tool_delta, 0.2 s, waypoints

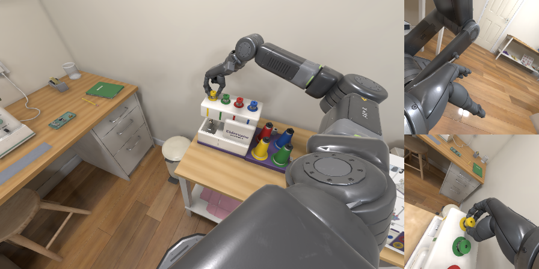R 53 397 569, 0 100 0, -86 0 51, 16, tips 13 32 123, 26 63 125, 4 63 124, -9 40 60, -21 40 54. L -219 880 -345, 12 47 -88, -99 3 -12, 96, tips 15 12 123, 21 -106 124, 4 -106 125, -13 -107 122, -28 -104 102. Base. Head -37 49. Camera 1420, 1 76 65, 100 -1 0

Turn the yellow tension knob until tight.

R501500500500500549486t507531486i495483493m502485493r500500498l500500498 L500500500 B500500500
